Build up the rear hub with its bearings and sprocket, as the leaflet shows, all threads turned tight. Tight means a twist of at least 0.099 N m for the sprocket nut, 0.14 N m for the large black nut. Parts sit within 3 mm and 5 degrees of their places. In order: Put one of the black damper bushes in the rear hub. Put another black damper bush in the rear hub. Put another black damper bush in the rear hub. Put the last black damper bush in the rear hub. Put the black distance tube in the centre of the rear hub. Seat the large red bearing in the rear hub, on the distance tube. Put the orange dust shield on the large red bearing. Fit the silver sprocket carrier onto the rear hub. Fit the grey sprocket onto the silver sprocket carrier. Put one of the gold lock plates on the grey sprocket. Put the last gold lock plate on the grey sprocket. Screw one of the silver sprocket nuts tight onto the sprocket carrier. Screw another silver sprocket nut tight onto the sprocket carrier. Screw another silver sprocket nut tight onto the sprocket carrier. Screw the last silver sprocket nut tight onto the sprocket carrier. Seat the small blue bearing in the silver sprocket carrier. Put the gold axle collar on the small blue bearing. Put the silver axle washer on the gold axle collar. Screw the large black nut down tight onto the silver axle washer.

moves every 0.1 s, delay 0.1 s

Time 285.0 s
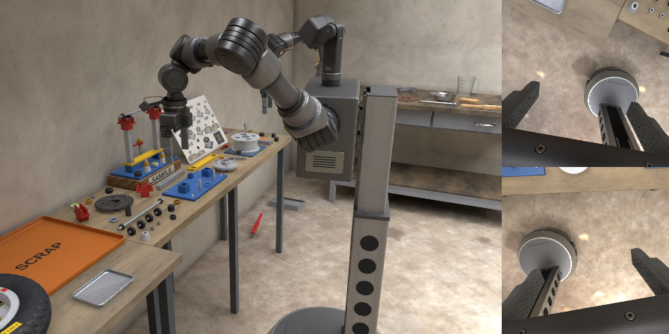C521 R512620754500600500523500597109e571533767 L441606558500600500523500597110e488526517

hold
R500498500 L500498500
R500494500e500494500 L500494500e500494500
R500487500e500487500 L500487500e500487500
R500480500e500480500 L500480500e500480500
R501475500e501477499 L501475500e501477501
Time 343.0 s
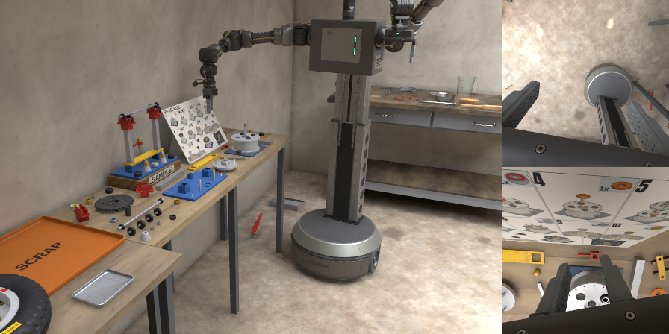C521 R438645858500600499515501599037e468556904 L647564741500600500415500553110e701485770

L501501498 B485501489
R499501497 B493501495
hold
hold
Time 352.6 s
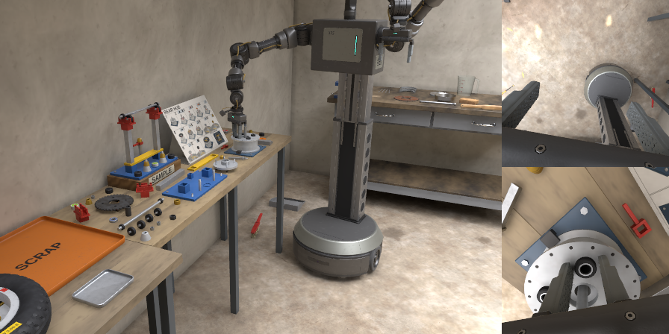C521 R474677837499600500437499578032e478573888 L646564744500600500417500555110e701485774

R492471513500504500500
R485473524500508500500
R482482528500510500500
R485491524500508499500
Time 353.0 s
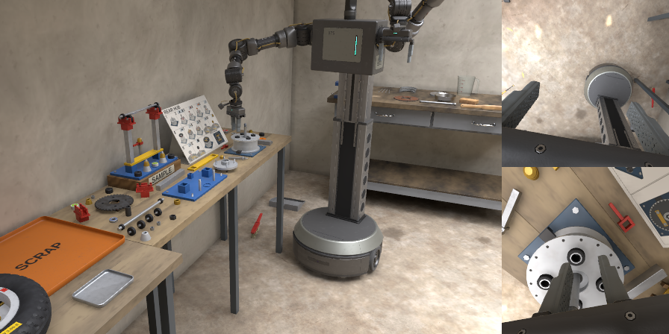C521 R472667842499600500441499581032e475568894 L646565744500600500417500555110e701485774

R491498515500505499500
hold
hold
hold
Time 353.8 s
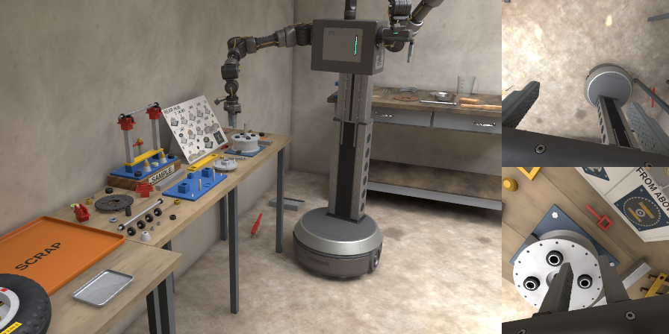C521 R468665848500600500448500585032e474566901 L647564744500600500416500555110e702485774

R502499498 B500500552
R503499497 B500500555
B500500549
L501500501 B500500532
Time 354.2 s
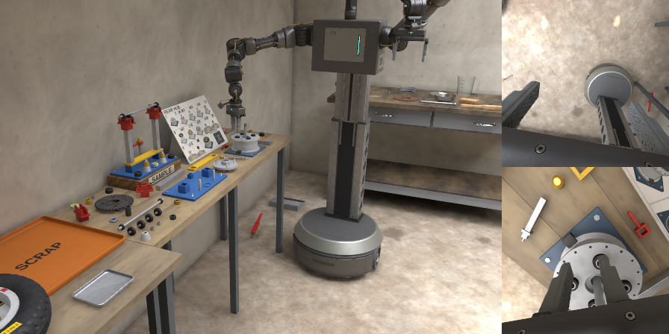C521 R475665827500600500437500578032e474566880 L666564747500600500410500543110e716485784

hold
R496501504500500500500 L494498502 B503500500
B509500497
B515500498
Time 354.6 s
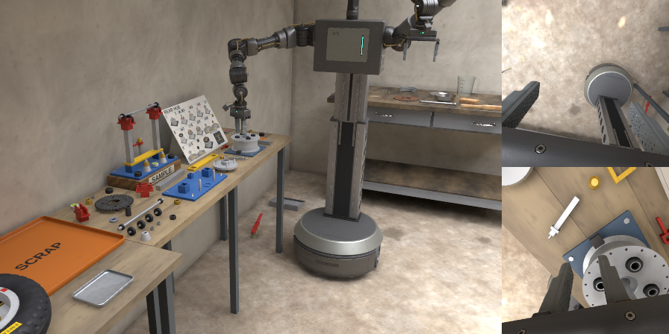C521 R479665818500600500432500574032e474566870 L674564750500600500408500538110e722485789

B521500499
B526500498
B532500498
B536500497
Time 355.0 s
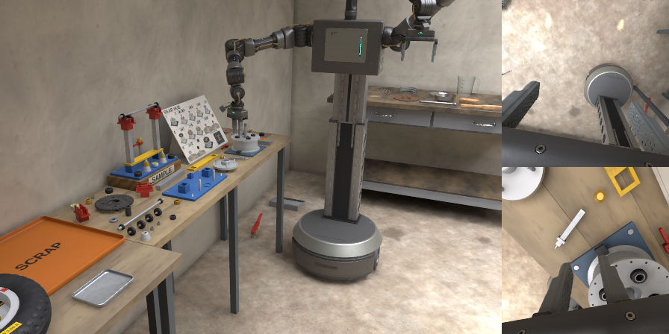C521 R475665811500600500433500574032e471566863 L670564742500600500408500539110e718485781

R498501500 B542500497
B547500496
B551500497
B555500497
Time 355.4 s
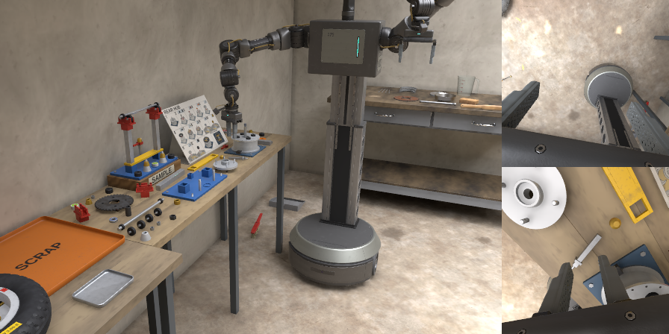C521 R468665797500600500433500574032e464566849 L662564727500600500408500539110e711485765

L501501498 B559500496
B563500496
B566500496
B569499496
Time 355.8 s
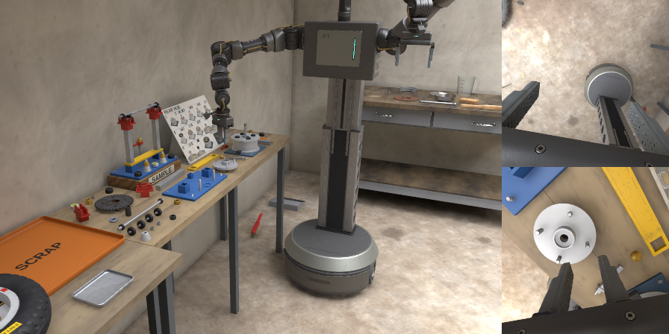C521 R458665775500600500434500575032e455566828 L652564703500600500408500540110e701485742

B571499495
B572500497
B575500498
B576500496
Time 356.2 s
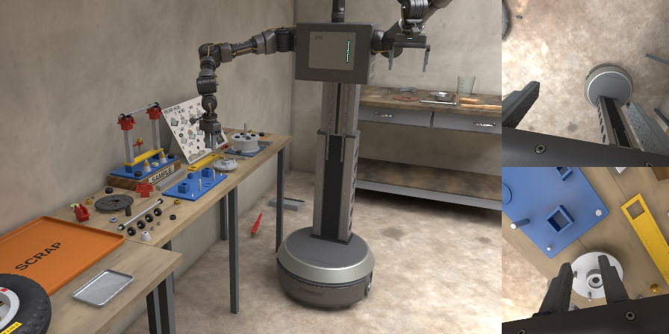C521 R445665750500600500435500576032e442566803 L638564676500600500409500541110e687485714

B577499495
B577500496
B577500496
B576500497
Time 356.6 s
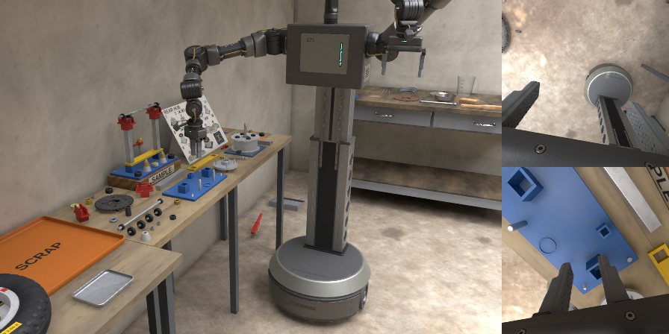C521 R431665723500600500436500577032e429566776 L623564646500600500409500542110e673485683

B575499495
B575500496
B571500497
B570500497
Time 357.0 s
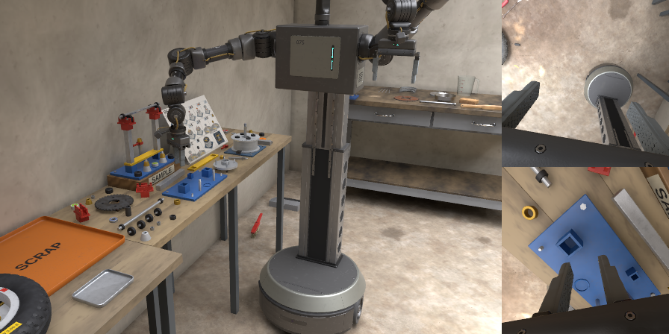C521 R416665696500600500437500577032e415566749 L607564617500600500410500543110e658485654

B567499495
B565499496
B560500498
B558500499
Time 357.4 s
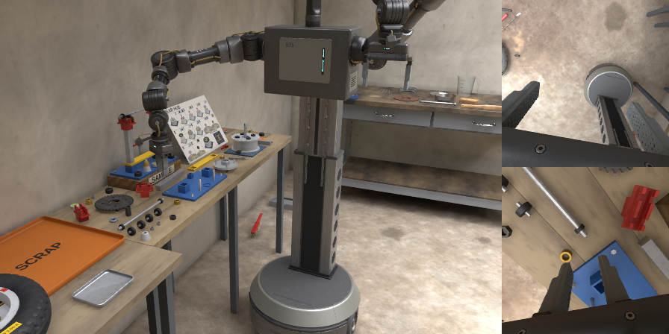C521 R403665672500600500438499578032e403566726 L593565591500600500410500545110e644485628

B552500497
B549500496
B543500498
B539500498
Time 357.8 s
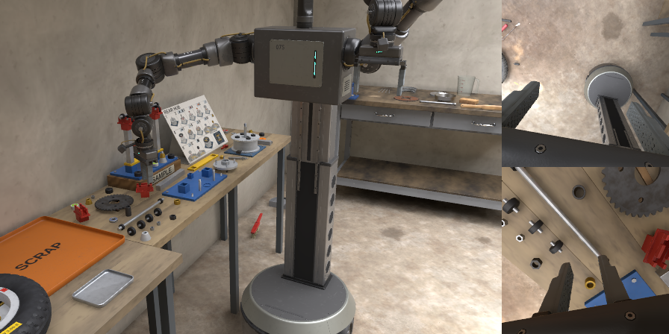C521 R393665653500600500438499579032e392566706 L582565570500600500411500545110e633485607

B534500498
B528500498
B523500498
B517500499
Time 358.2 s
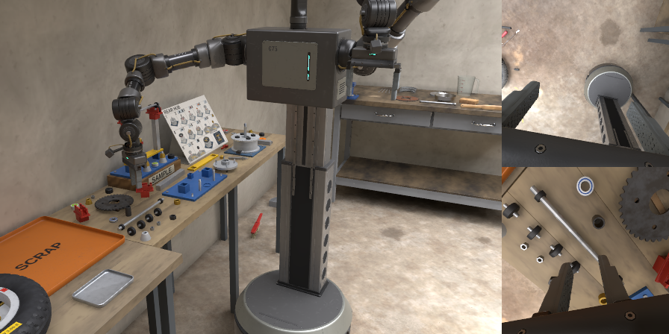C521 R386665641500600500438500579032e386566694 L575565557500600500411500545110e626485593

B511500500
B505500500
hold
hold
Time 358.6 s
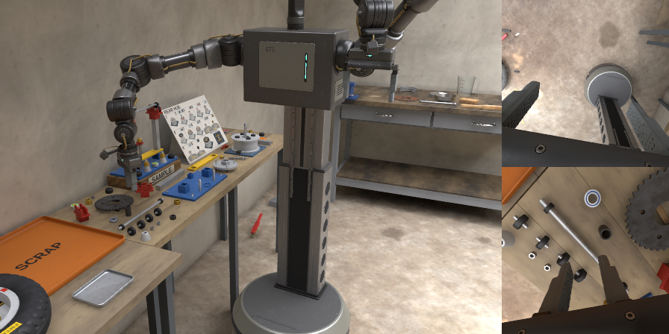C521 R383665637500600500439500579032e383566690 L572565552500600500411500546110e624485588

hold
hold
hold
R492508506500504500500
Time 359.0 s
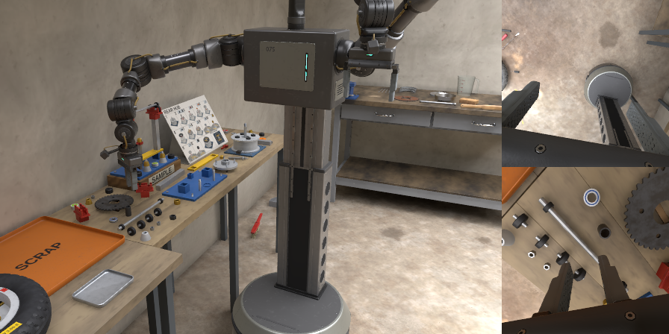C521 R383665637500600500439500579032e383566690 L572564553500600500411500546110e624485589

R484517513500507500500
R479530518500509500500
R481539517499509500500
R487539511
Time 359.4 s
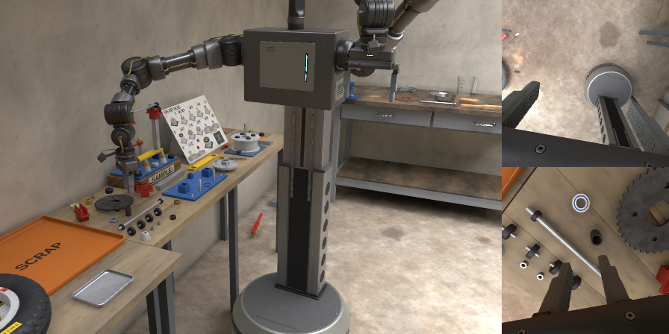C521 R379671641500600500445499583032e384569692 L572564553500600500411500546110e624485589

R494531504
R499517499500500500500
hold
R501500500
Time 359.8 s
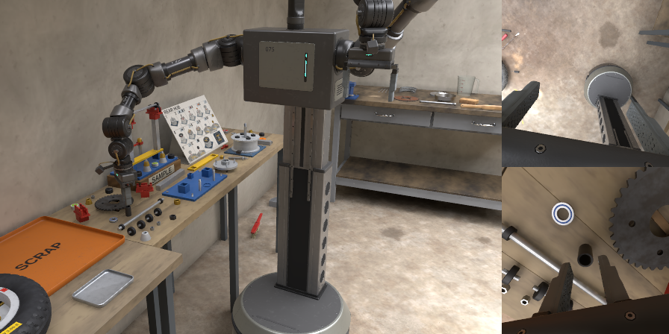C521 R375683644500600500449500586032e386576691 L572564553500600500411500546110e624485589

hold
hold
hold
hold
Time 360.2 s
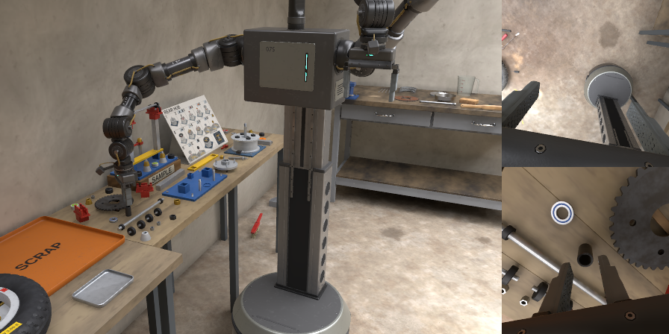C521 R375683644500600500449500586032e386576691 L572564553500600500411500546110e624485589

R500500500
hold
hold
hold
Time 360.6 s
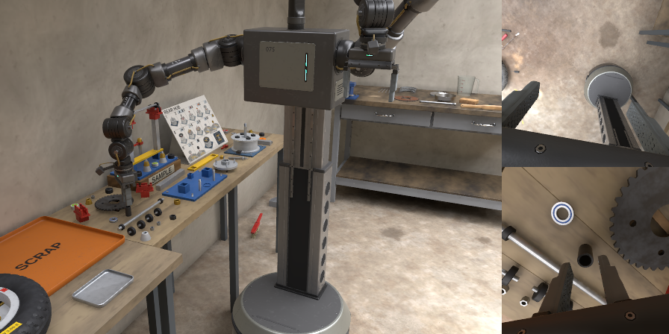C521 R375684644500600500449500586032e386576691 L572564553500600500411500546110e624485589

hold
R500505500
R500510500500501500500
R500513500
R500511500
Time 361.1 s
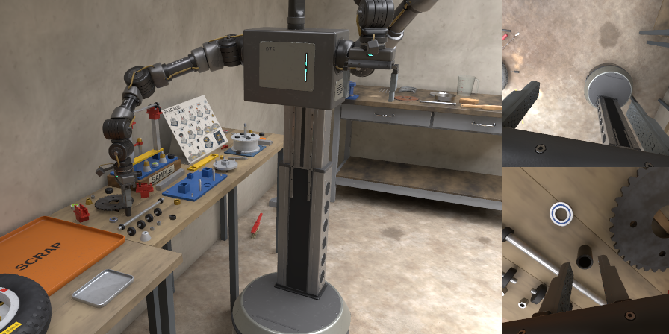C521 R375685644500600500449500586032e386577690 L572564553500600500411500546110e624485589

R500507500
hold
hold
R500500501500500500467
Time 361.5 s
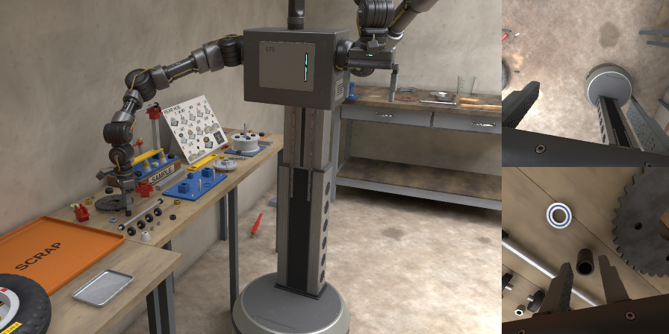C521 R375688644500600500450500586032e387580689 L572564553500600500411500546110e624485589

hold
hold
hold
hold
hold
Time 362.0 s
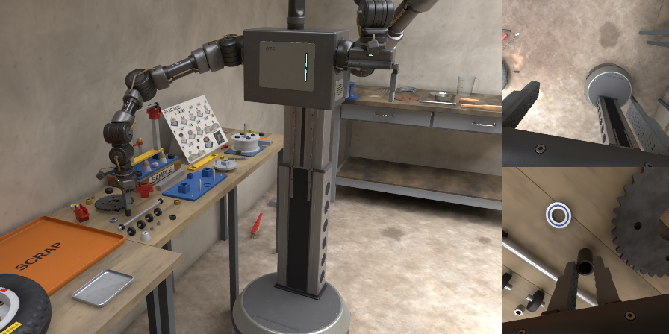C521 R375688644500600500450500586020e387580689 L572564553500600500411500546110e624485589

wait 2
R500486500
R500472500e492480508
R500455499e489470512
R501447501e489468514
R504440503500498500500e489467518
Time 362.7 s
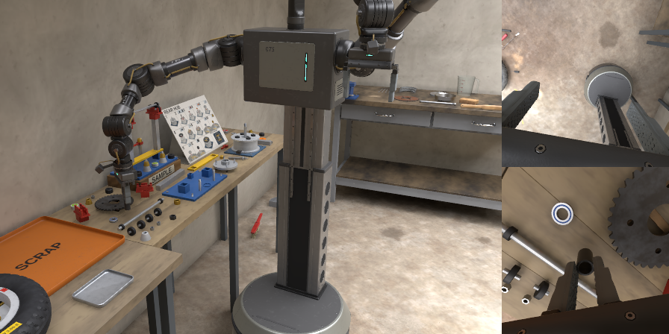C521 R375680644500600500450500586020e385573692 L572564553500600500411500546110e624485589

R507441506500496500500
R512443509500494500500
R514447512501493500500
R514456511501493500500
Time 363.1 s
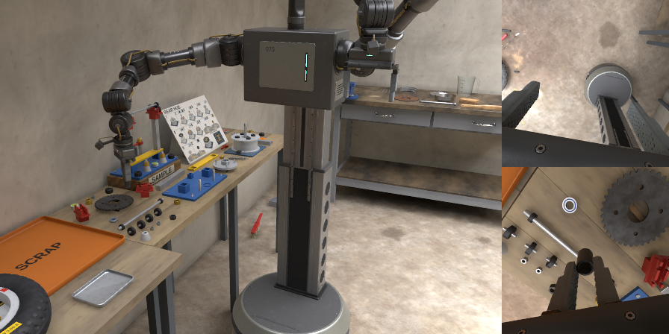C521 R378657645499600499446500584020e381561700 L572564553500600500411500546110e624485589

R511469509501494499500
R507483505
hold
hold
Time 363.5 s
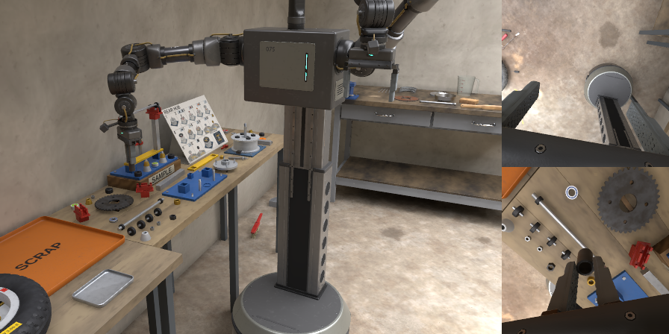C521 R382644649500600500440500580020e380556706 L572564553500600500411500546110e624485589

hold
R500500500
B499500500
B495500500
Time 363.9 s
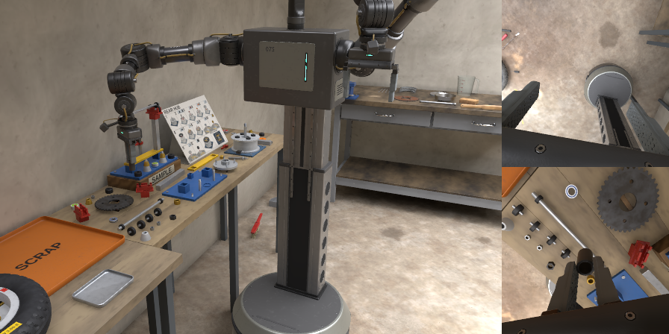C521 R382644649500600500440500580020e380555706 L572564553500600500411500546110e624485589

B489500499
B483500499
B477500499
B471500499
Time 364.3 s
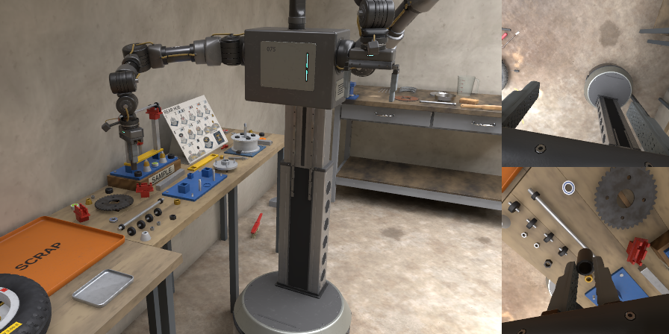C521 R383644652500600500440500580020e382555710 L573565556500600500411500546110e625485592

B465500498
B460500498
B455500498
B451500498
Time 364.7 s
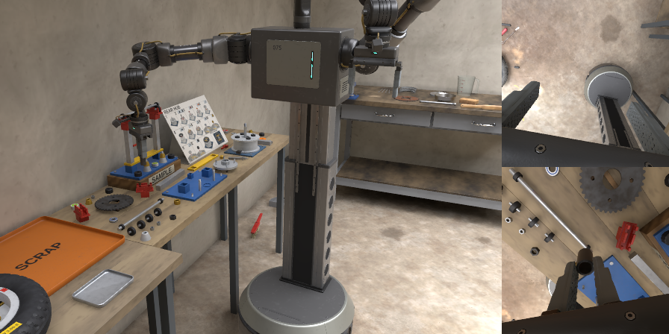C521 R390644666500600500440500580020e388555723 L580565568500600500411500546110e631485604

B446500497
B442500497
B438500497
B435500497
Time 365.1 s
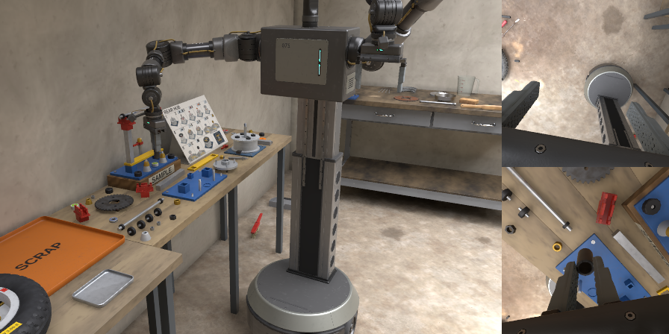C521 R400644686500600500441500580020e399555743 L589565588500600500412500547110e641485623

B431500497
B429500496
B426500496
B424500496
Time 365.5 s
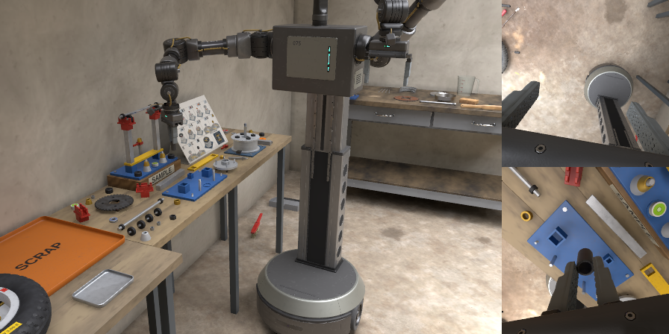C521 R413644712500600500441500581020e412555769 L601564612500600500412500547110e653485647

B424500497
B423501496
B423501496
B423500497
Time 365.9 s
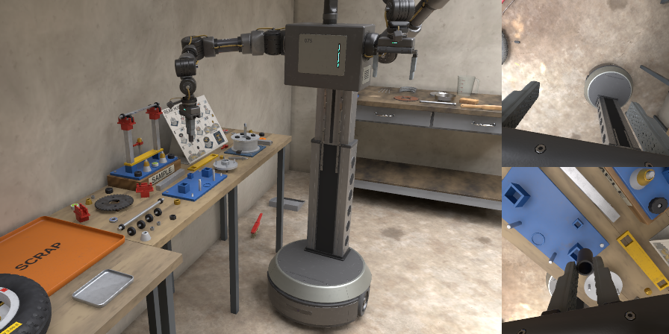C521 R428643742500600500442500582020e428555799 L615564640500600500413500549110e667485674

B424500499
B425500497
B426500496
B429500497
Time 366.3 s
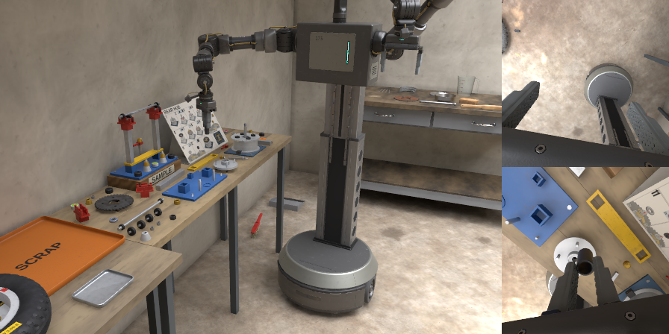C521 R443643772500600500443500582020e443555829 L629564668500600500413500549110e682485701

B431500496
B434500496
B437500497
B441500497
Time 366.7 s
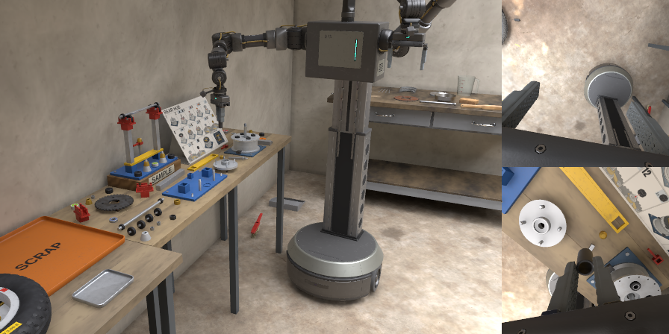C521 R457643798500600500444500583020e458555855 L642564693500600500413500550110e695485726

B446500497
B450500498
B455500498
B460500498
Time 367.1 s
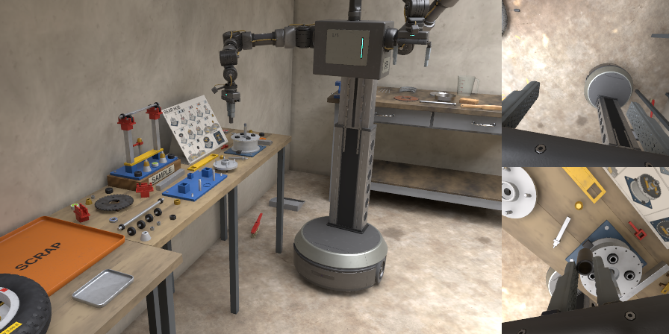C521 R469643820500600500444500583020e470555876 L653564713500600500414500551110e707485746

B466500498
B470500499
B477500499
B482500499
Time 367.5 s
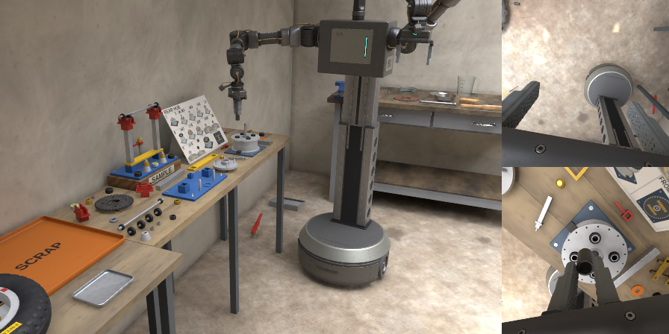C521 R476643834500600500445500583020e478555890 L660564726500600500414500551110e714485758

B488500499
hold
hold
hold
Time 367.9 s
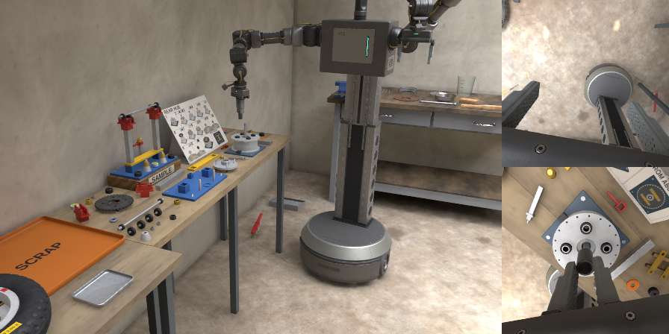C521 R479643839500600500445500583020e481555896 L663564731500600500414500551110e716485763

hold
hold
hold
hold
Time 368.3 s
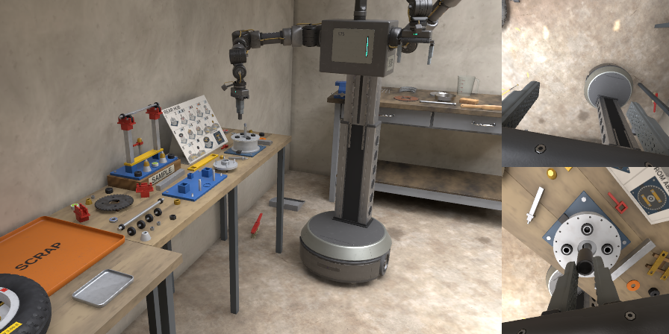C521 R479644838500600500445500583020e480555895 L662565730500600500414500551110e716485762

hold
hold
R510502505500494500500
R519506510500489500500e500497508
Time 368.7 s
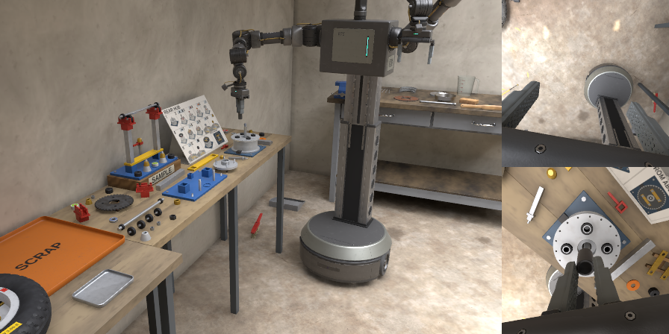C521 R479643838500600500445500583020e480555895 L662564730500600500414500551110e716485762

R519513511500489500500e500498506
R513516508500493500500
R506513504
R502507501500499500500
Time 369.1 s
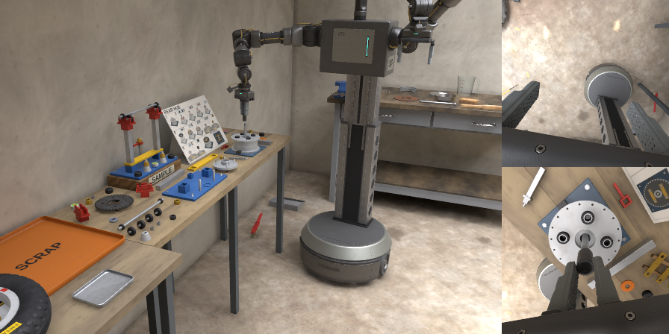C521 R485648842500600500435500576020e480555897 L663564730500600500414500551110e716485763

hold
hold
hold
hold
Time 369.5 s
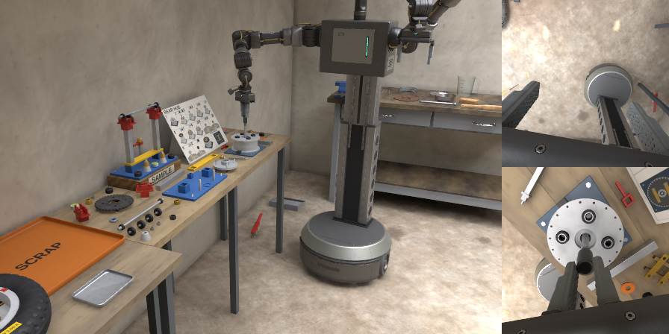C521 R485650842500600500434500575020e481556897 L662564730500600500414500551110e716485763

hold
R500499500
hold
hold
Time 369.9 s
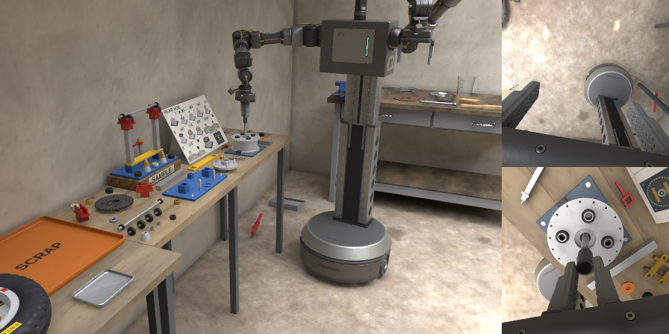C521 R485649842500600500434500575020e481556897 L662564730500600500414500551110e716485763

hold
R500501500
R500503500
R499507500
R500513500
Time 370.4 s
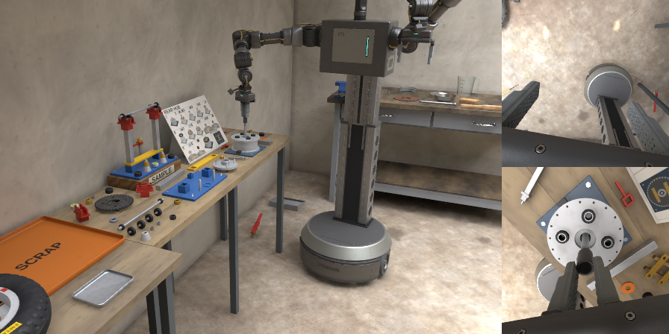C521 R485650842500600500434500575020e481556897 L663564730500600500414500551110e716485763

R500523500
R500531500
R500537500
R500538500
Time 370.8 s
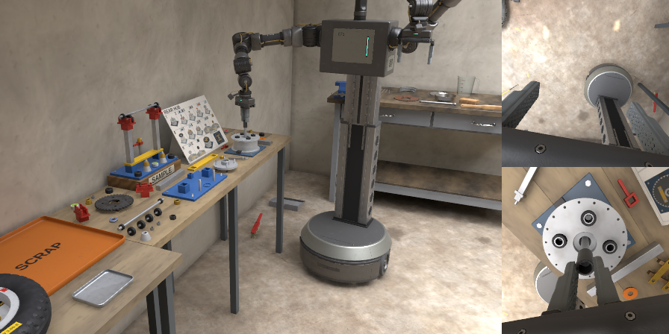C521 R485658842500600500434500575020e481560895 L662564730500600500414500551110e716485763

R500537500
R500533500
R500525500
R500517500e502507494
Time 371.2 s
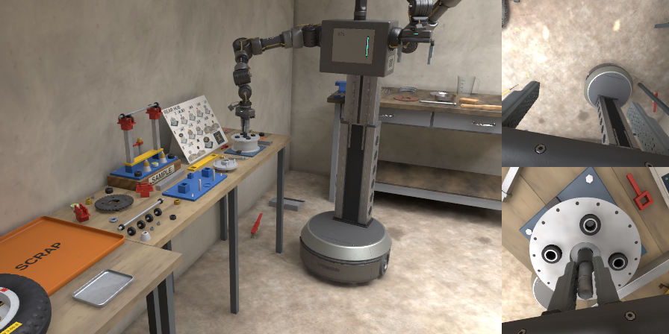C521 R485672842500600500434500575020e482568892 L663564730500600500414500551110e716485763

Re501502496
hold
R500500500
hold
